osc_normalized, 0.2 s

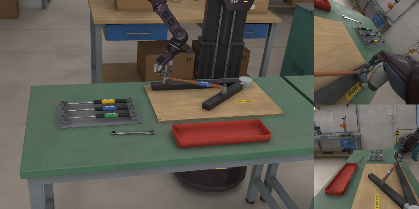R 430 -409 69, 0 0 -100, 55 -83 0, 11, tips 15 23 90, 15 56 91, 6 37 55, -9 34 49, -18 34 44. Base. Camera 2115 -643 843, -87 11 -48, 9 99 6

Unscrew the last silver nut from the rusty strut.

[-0.005, 0.011, -0.007, 0.004, 0.006, -0.696, 0.70, -0.007, 0.001, 0.001, 0.000, 0.000, 0.000, 0.000, -0.001, 0.011, 0.000, -0.007, 0.018, -0.004, 0.002, 0.015, 0.000, 0.000, 0.000]
